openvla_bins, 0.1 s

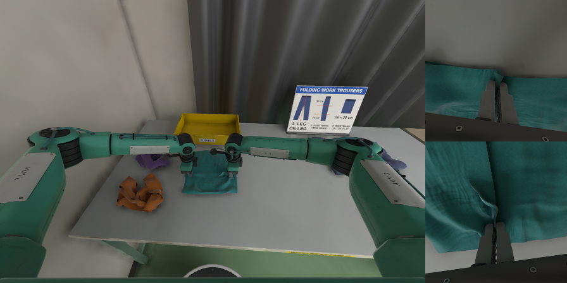R 92 165 732, 1 74 67, 5 -67 74, 3. L -115 164 735, 0 74 67, 6 -67 74, 4. Base. Head 0 42. Camera 631, 0 -74 -67

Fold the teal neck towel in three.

128 127 126 128 128 128 0 128 127 126 128 128 128 0 128 128 128 128 128
